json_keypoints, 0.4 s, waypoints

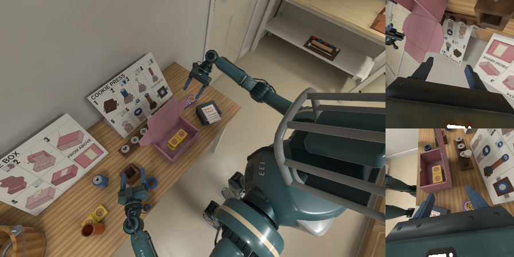R 600 -159 198, -4 74 -67, 100 6 0, 76. L 481 332 185, 80 -57 -18, 53 82 -22, 76. Base. Camera 191 314 1002, 28 -35 -89, -72 -69 5
{"right": {"points": [605.0, -248.5, 277.8, 551.6, -162.3, 197.6, 647.6, -156.2, 198.0]}, "left": {"points": [384.4, 400.3, 207.4, 506.2, 372.0, 174.9, 455.6, 293.0, 195.9]}, "base": [0.0, 0.0, 0.000]}

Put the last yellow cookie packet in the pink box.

{"right": {"points": [605.3, -248.6, 277.9, 551.9, -162.4, 197.7, 647.9, -156.2, 198.1]}, "left": {"points": [410.8, 439.0, 237.6, 522.3, 406.5, 180.8, 452.3, 343.5, 161.0]}}
